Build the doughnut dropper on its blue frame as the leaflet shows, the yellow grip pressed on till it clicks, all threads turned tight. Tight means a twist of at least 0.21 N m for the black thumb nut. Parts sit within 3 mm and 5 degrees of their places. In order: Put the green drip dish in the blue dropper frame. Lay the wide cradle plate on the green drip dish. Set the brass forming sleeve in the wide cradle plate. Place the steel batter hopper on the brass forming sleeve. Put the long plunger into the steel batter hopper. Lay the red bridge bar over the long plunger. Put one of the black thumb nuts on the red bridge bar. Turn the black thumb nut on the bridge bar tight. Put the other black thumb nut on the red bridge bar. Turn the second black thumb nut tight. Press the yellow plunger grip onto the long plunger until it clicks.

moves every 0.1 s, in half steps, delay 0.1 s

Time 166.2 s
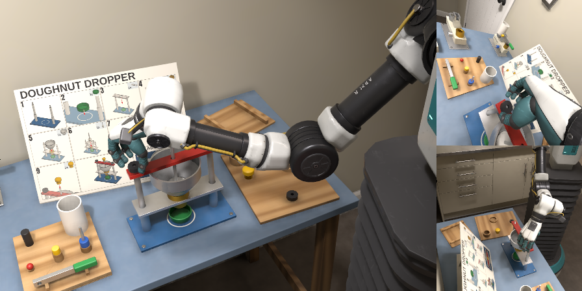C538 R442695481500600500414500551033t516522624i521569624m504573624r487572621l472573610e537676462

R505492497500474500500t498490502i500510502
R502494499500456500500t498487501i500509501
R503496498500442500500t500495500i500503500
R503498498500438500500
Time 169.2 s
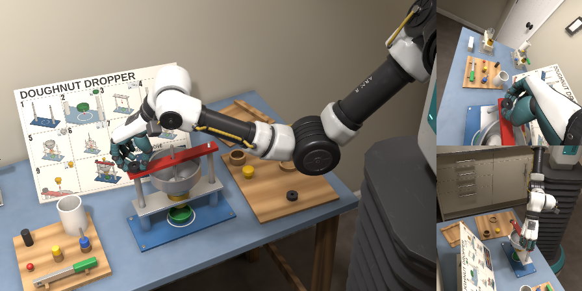C538 R443695481500600500402500517021t516529624i522566625m504565625r487559621l473561610e540678470

R503496498500548500500
R503496498500544500500
R503496498502536499500
R503496498500522500500
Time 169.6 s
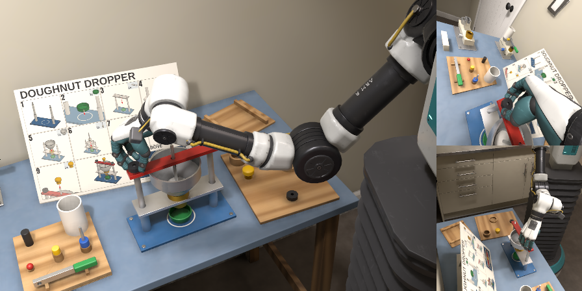C538 R443695481500600500411500546021t515529624i522566625m504565625r487559621l473561610e539677463

hold
R503496498500502500500
hold
hold
R503496498500512500500
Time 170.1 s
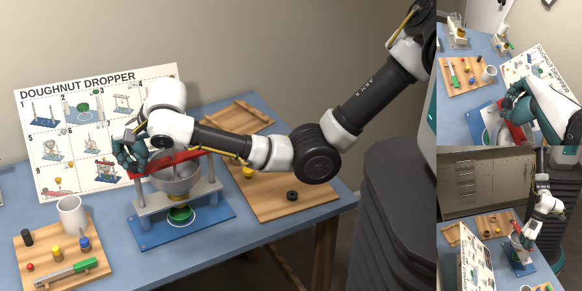C538 R443695481500600500414500551021t515529624i522566625m504565625r487559621l473561610e538677462

R503496498500526500500
R503496498500538500500
R503496498502546499500
R503496498502548499500
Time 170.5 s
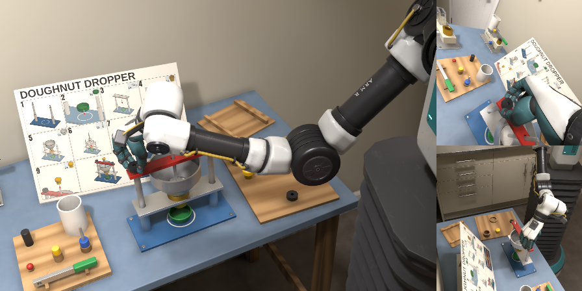C538 R443695481500600500427500568021t515529624i522566625m504565625r487559621l473561610e537675459

R504496499500548500500
R504496499500544500500
R504496499500538500500
R504496499502524499500
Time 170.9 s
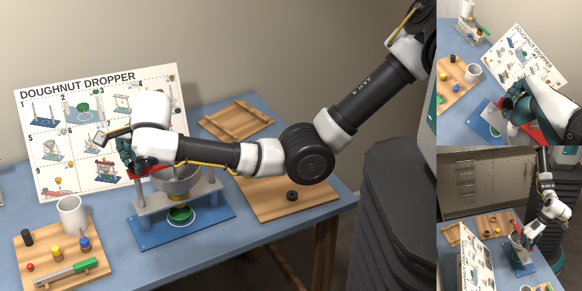C538 R443695481500600500447500585021t514529624i522566625m504566625r487559621l473561610e534672456

hold
Rt507528489i498481494m500488496
hold
hold
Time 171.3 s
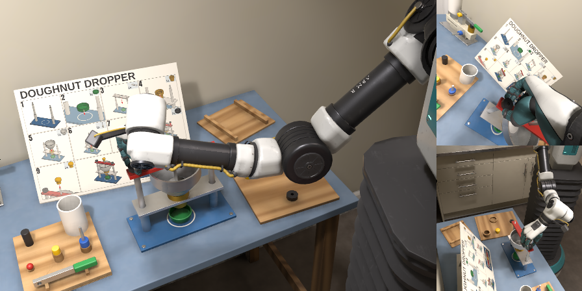C538 R443695481500600500453500588021t513529624i522566626m504566626r487559621l473561610e532670455

R506496498500512500500
R506496498500526500500t508528489m500488495
R506496498499538498500
R506496498499546498500
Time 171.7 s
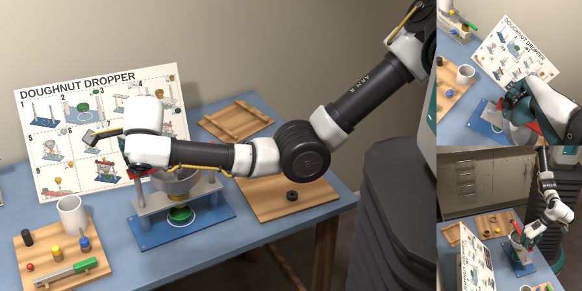C538 R443695481500600501462499592021t514529624i521566626m504566626r487559621l473561610e531669455

R503496498500548500500
R503496498500550500500
R503496498500544500500
R503496498500538500500t510528489i498480493m501490496
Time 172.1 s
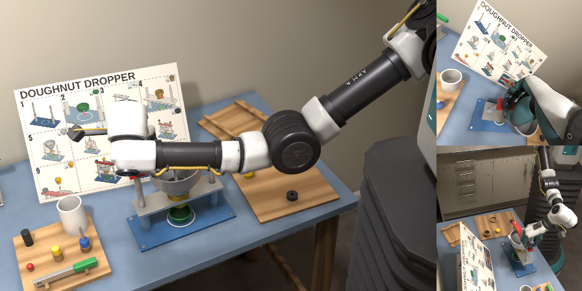C538 R443695481500600500492500600021t512529624i522566626m504564625r487559621l473561610e526662454

R506496498500524500500
hold
hold
hold
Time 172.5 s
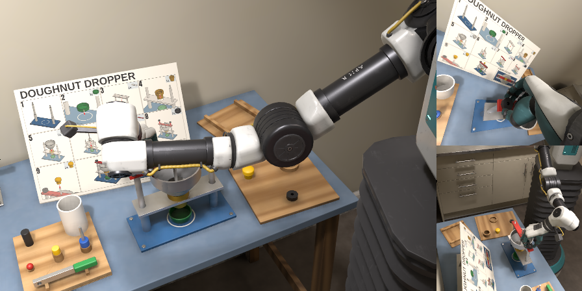C538 R443695481499600501505499600021t514529624i522566626m504565625r487559621l473561610e523657454

Rt505515496i499490497m500494498
Rt499500500i500499500m500499500
Rt500498500i500502500m500502500r500502500l500502500
Rt500496500i499504500m500504500r500505500l500505500
Rt501490499i499509499m500511499r500512500l498516500
Rt501490500i499510499m500509500r500512500l499515500
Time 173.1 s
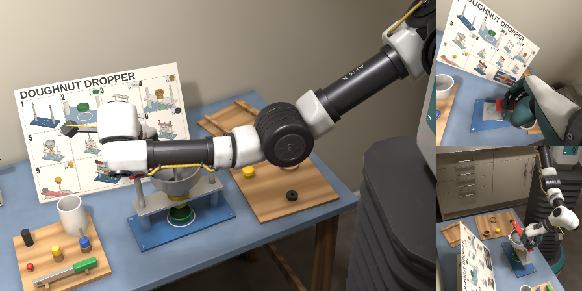C538 R444695481500600501505499600026t514526624i522569626m504567625r487561621l473563610e523657454

Rt501494500i499505499m500505500r500512500l501511499
hold
Ri500498500l501501500
hold
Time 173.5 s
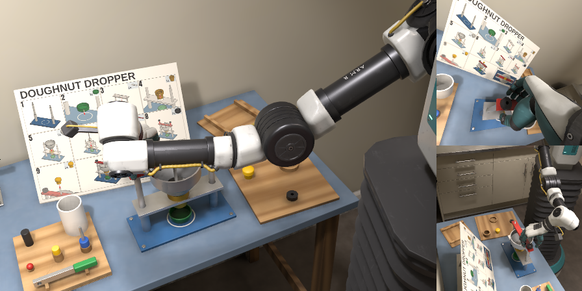C538 R444695481500600500505500600043t514518624i521577625m504575625r487575621l473578609e523657454

hold
R502484499
R502472499
R502462499
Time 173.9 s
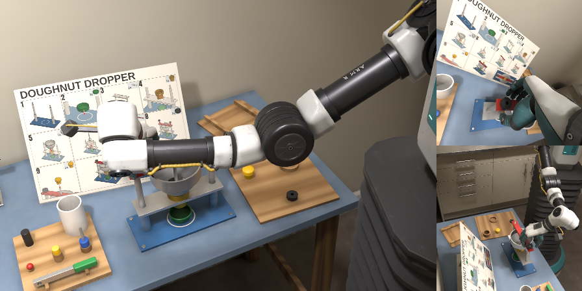C538 R444694481500600500505500600042t515518624i521575625m504575625r487576621l473578609e522657454

R506464498500498500500
R517468503500492500500
R531476510500484500500
R551480521500474500500
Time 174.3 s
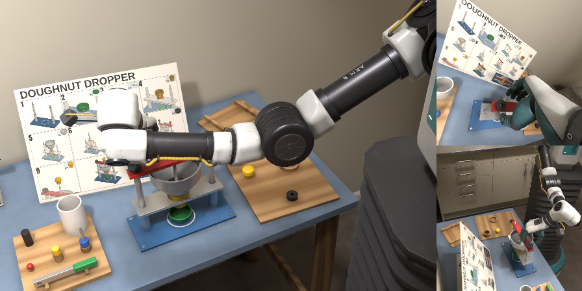C538 R446688482500600500501500600042t515518624i521575625m504575625r487576621l473578609e524659454

R567482529500466500500
R577482534500462500500
R583484535500460500500
R590492537500460500500
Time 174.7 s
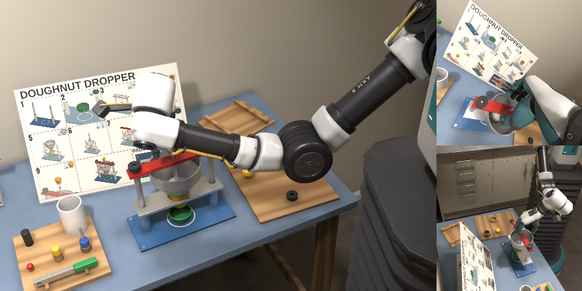C538 R459685488499600500477500597042t515518624i521575625m504575625r487576621l473578609e536674458

R600504542502460499500
R606518548502464499500
R608528547502468499500
R605538546500474500500
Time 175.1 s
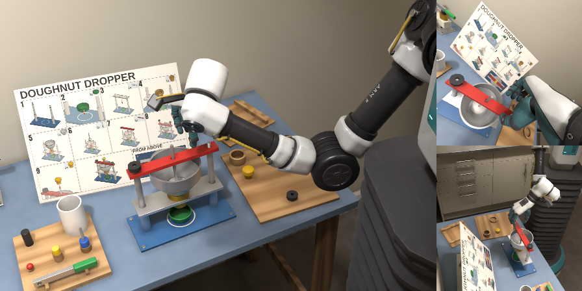C538 R475687496500600500456500590042t515518624i521575625m504575625r487576621l473578609e548684464

R605548546500476500500
R602554541500480500500
R600558535500480500500
R599562526500478500500
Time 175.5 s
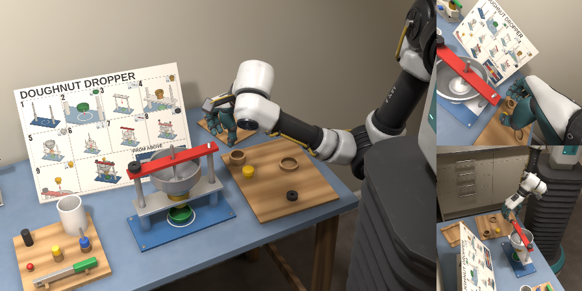C538 R497698506499600500442500581042t515518624i521575625m504575625r487576621l473578609e579694484

R599568516500474500500
R599572502499468498500
R597574489499466498500
R592576475500462500500
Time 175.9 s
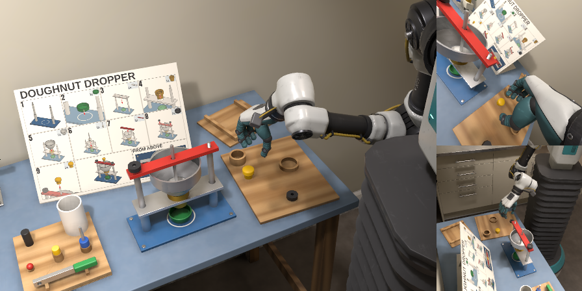C538 R516712508500600500427500568042t515518624i521575625m504575625r487576621l473578609e610688500

R586576467500462500500
R574572466500464500500
R561564469500470500500
R543556477500478500500
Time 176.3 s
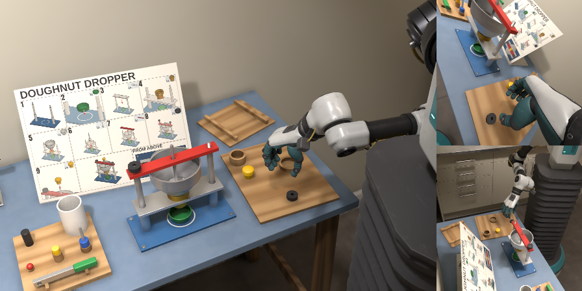C538 R530724503500600500414500551042t515518624i521575625m504575625r487576621l473578609e628681500

R526546484500486500500
R511534492
R504522495
R499512498
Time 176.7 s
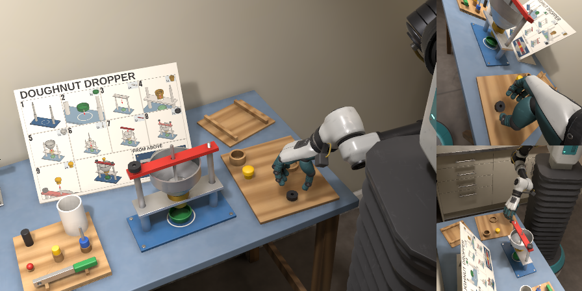C538 R535733500500600500410500544042t515518624i521575625m504575625r487576621l473578609e636678496

hold
hold
R498498497
hold
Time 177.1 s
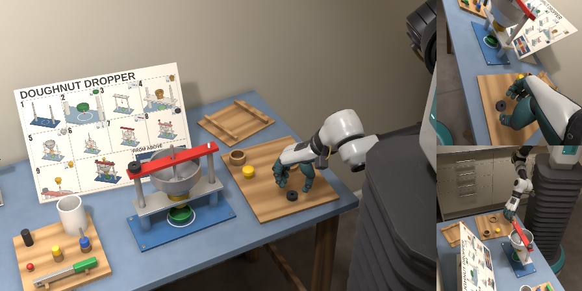C538 R535734500500600500410500544042t515518624i521575625m504575625r487576621l473578609e637678495

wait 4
R496498498
hold
R496500498
hold
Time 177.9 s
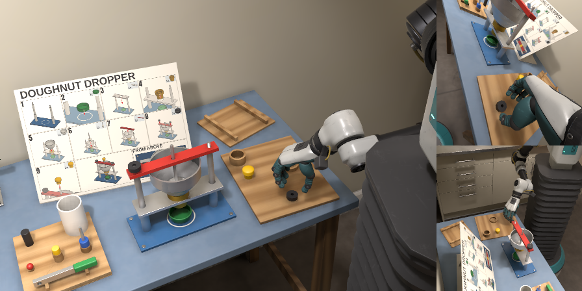C538 R534734500500600500410500544042t515518624i521575625m504575625r487576621l473578609e636678494

hold
hold
R498506497
R498516497
R498528497
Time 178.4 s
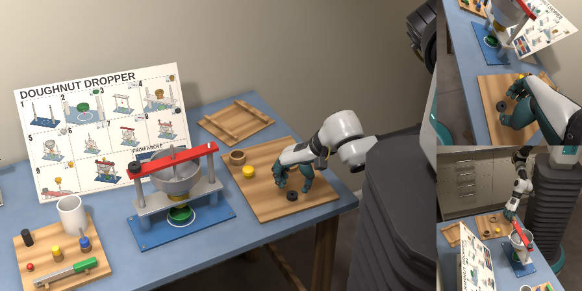C538 R534735500500600500410500544042t515518624i521575625m504575625r487576621l473578609e636678494

R498536497
R498532497
R498522497
R499508498
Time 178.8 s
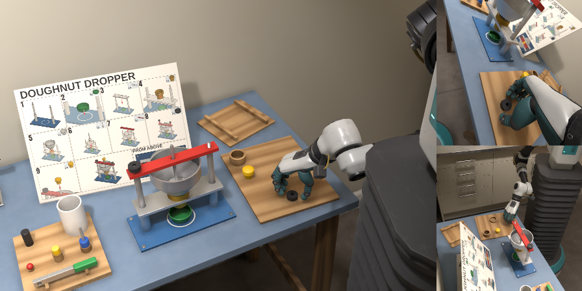C538 R534741500500600500410500544042t515518624i521575625m504575625r487576621l473578609e635680491

hold
hold
Rt500505500i500496500m500495500r500495500l500496500
hold
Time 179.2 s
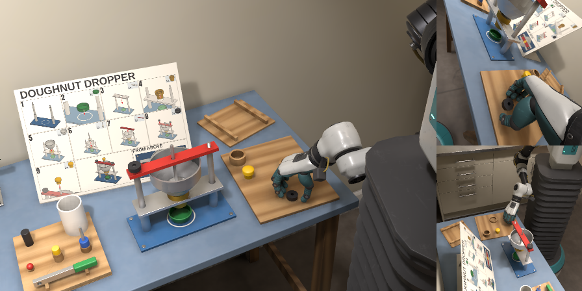C538 R534742500500600500410500544042t515518624i521575625m504575625r487576621l473578609e635680491

Ri500496500m500495500r500495500
Rt500503500i500496500m500495500r500495500l500496500
Rt500503500i500496500m500495500r500495500l500496500
Rt500503500i500496500m500495500r500495500l500496500
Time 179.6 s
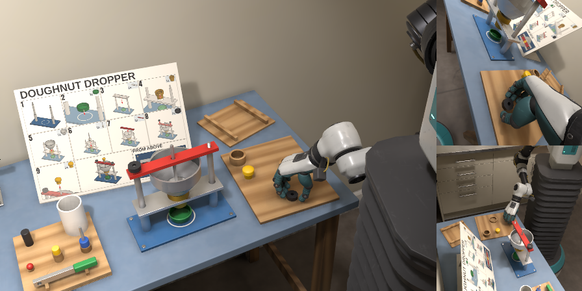C538 R534742500500600500410500544030t515523624i521569625m504568625r487569621l473573609e635680491

Rt500503500i500496500m500495500r500495500l500495500
Rt500504500i500496500m500495500r500495500l500495500
Rt500499500i500496500m500500499r500495500l500495500
Ri500496500m500501499r500495500l500494500
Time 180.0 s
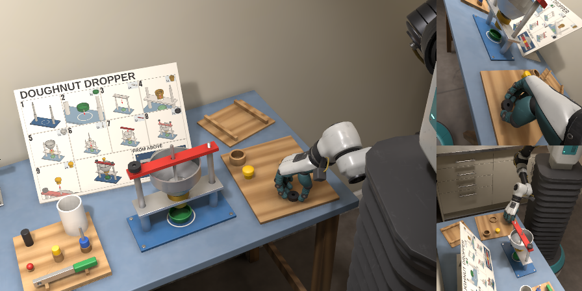C538 R534742500500600500410500544025t515525624i521565625m504564626r487563621l472567610e635680491

Rt500505499i500499500m500497499l500495500
Rt501513497i500497499m500495499
hold
R499492498t501512498i500496499
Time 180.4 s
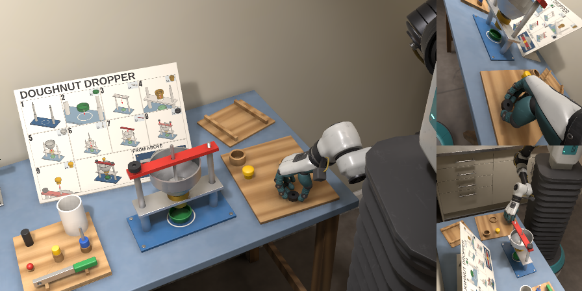C538 R534742500500600500410500544023t515526624i521565625m504564625r487558621l472561610e635680491

R499484498i499494498m500495498
R499474498
R496468498
R496472498t500511497
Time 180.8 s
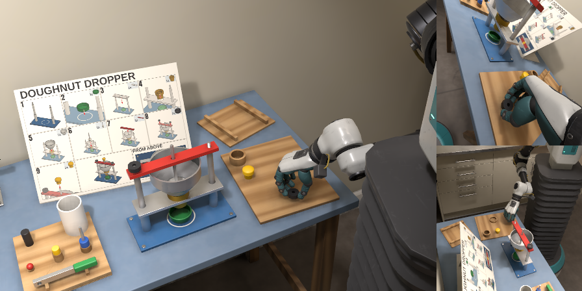C538 R534739500500600500410500544022t515526624i521564625m503564625r487558621l472561610e636679492

R496478498
hold
hold
hold
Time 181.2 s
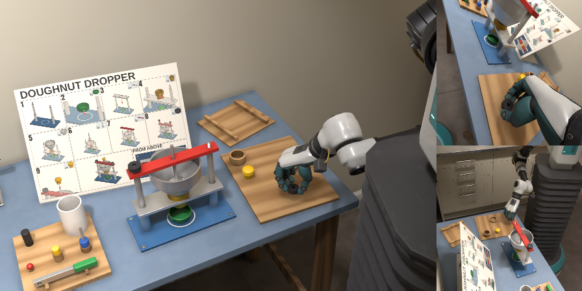C538 R534736500500600500410500544022t515526624i521564625m503564625r487558621l472561610e636679493

R498490497
R496480498
R482470505500498500500
R463462514502494499500
R437452525502492499500
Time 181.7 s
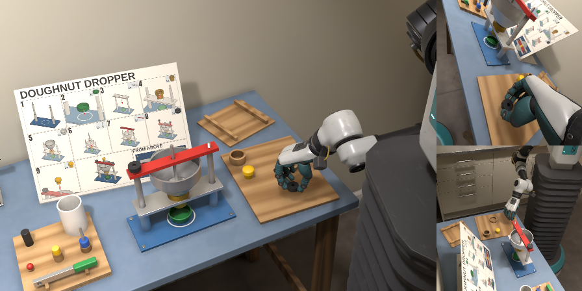C538 R533734500500600500410500544022t515526624i521564625m503564625r487558621l472561610e635678495

R420444532500488500500
R406436534500484500500
R405432532500476500500
R407432528500470500500t499511497
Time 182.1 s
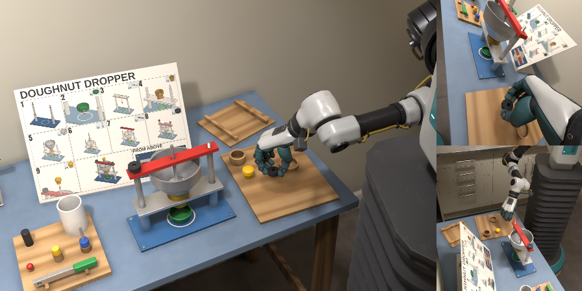C538 R520724506500600500407500537022t515526624i521564625m503564625r487558621l472561610e622677513

R412432525501464502500
R422436521501462502500
R430440515501460502500
R438446512500460500500t500513497m501494498
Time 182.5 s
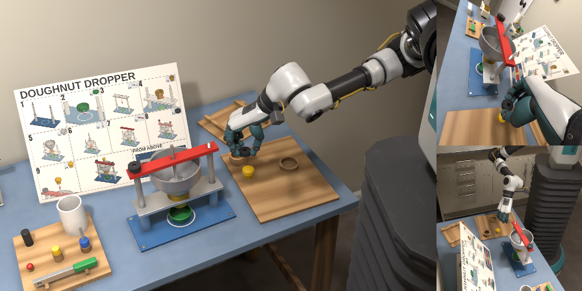C538 R503712511500600500401500516022t515526624i521564625m503564625r487558621l472561610e604661535

R441448507500460500500
R446450503500460500500i500494498
R448450499501460502500t500515496i500493498m501493497
R453450492501460502500t500516496i500492498
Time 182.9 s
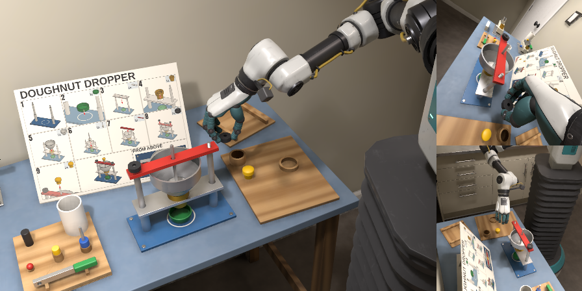C538 R492702514500600500401500489022t515527624i521564625m504564625r487558621l472561610e591643546

R457450484500460500500
R468450468500462500500
R479452456500464500500
R491458445501468502500
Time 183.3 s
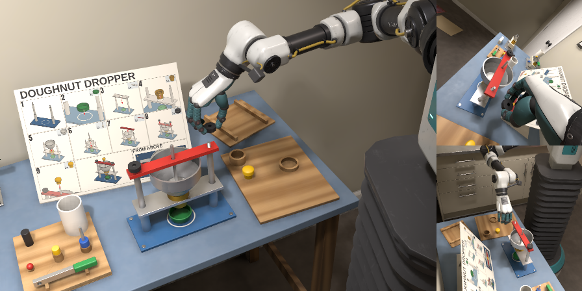C538 R484693511499600500407500464022t514527624i521564625m504564625r487558621l472561610e584648544

R499464440501472502500
R505474448500478500500
R503484459500484500500
R503502476
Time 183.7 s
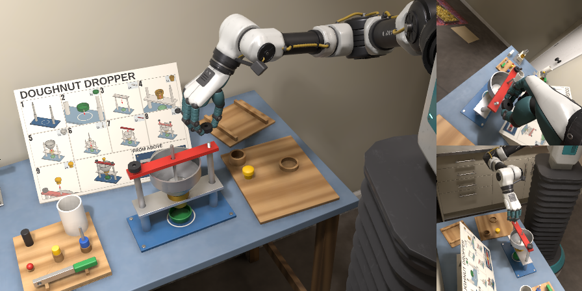C538 R484687501499600501415499447022t514527624i521564625m504564625r487558621l472561610e578657538

R501518487
R500524497
R499520498t502515496m500492497
R500510497
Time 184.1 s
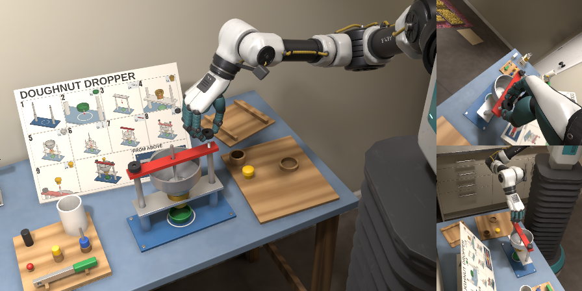C538 R484689499499600501417499444022t514527624i521564625m504564625r487558621l472561610e578662535

R499504496
hold
hold
hold
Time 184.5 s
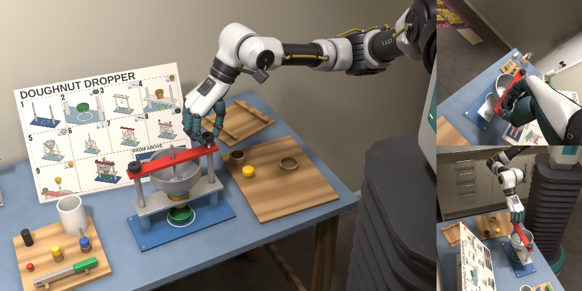C538 R484691498499600500417499444022t515527624i521564625m504564625r487558621l472561610e578664533

hold
hold
R502498499
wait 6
R502500496
R503504498498500501500
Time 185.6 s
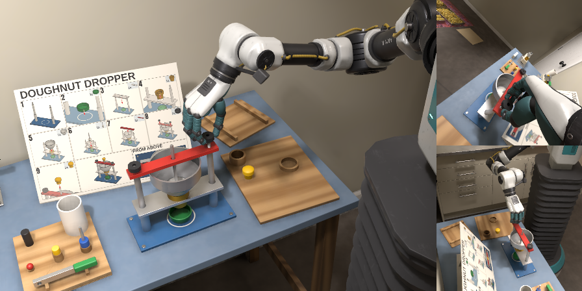C538 R484691499499600500417499444022t515527624i521564625m504564625r487558621l472561610e578663534

R503508498
R502508499
R499510496
R498510497500504500500
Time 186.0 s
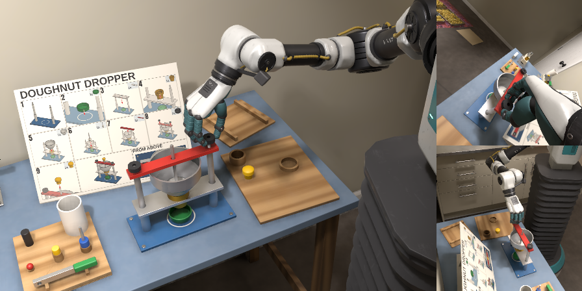C538 R485692499498600500417498444022t515527624i521564625m504564625r487558621l472561610e579663534

R499506498500524500500
R499502498500550500500
R500500497501576502500
R499500498502590499500t500513497i499494498
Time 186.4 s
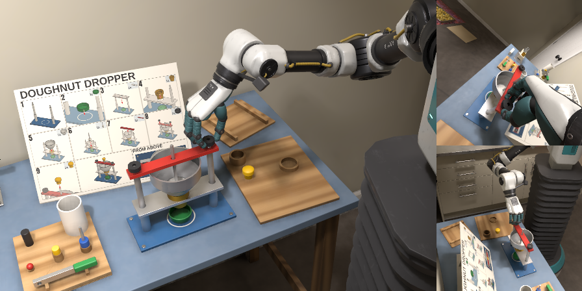C538 R484694499498600500410498457022t515527624i521564625m504564625r487558621l472561610e581667531

R499498498502590499500t500514496i499493498
R499498498502576499500t500515496i499492498m500492497
R502498499502548499500
hold
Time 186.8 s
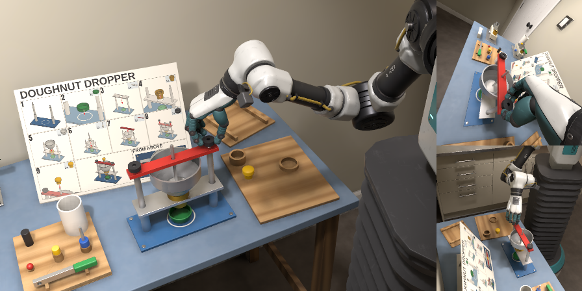C538 R484694499498600501401498510022t515527624i521564625m504564625r487558621l472561610e578686507

hold
hold
Rt500507499i500496499m501496499
Rt499500500i500499500m500500501
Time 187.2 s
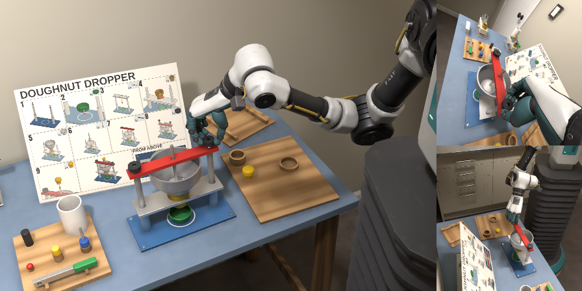C538 R484694499499600501402498519022t515527624i521564625m503564625r487558621l472561610e576688502

Rt499498500i500502500m500502500r500502500l500502500
Rt499496500i500504500m500504500r500505500l500505500
Rt500490500i500511500m500512499r500511500l499514500
R500498497t500492500i500512499r500516500l500512500
Rt501495500i500507500l500512499
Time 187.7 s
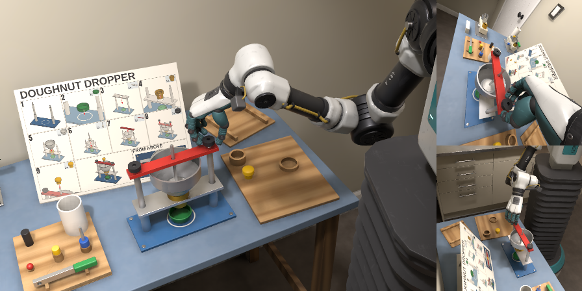C538 R484694499499600501402499519033t514522624i521570626m504570626r487564621l472567610e576688502

Rm500502500
Ri500499500
hold
R489498495
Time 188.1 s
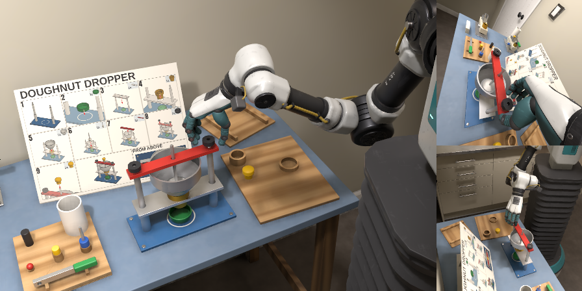C538 R484694499499600501402499519045t515517624i521577626m503577625r487576621l472579609e576688502

R472500488497500500500
R453500484496500498500
R439498489
R443496506t500503500
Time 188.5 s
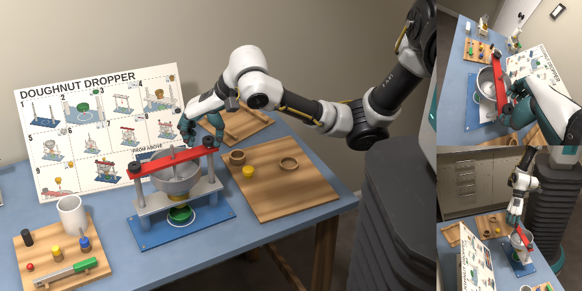C538 R480694498500600500402500519047t515514624i521576625m503577625r487576621l472579609e571689497

R461496527t498509500
R488498542t496510499
R516498547t493508499
R539500531t491503499
